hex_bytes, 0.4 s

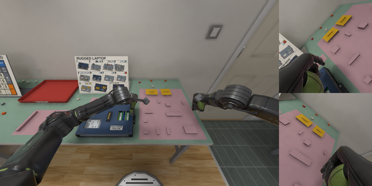R 302 413 325, -1 100 -1, 1 1 100, 0, tips 21 44 80, 17 46 124, 6 43 75, -10 41 66, -23 39 59. L -36 466 379, -1 100 -1, -24 -1 -97, 59, tips 16 3 124, 16 -98 125, 7 -44 75, -10 -40 66, -22 -39 60. Base. Head 0 42. Camera 1321, 0 67 74, 100 0 0

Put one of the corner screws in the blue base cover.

7FB803803800800800FFF8008008008008008008008008008008008008008008006F43AE8437FD808642B1780B7497308088DD719800800800800800800800800800800800800800800
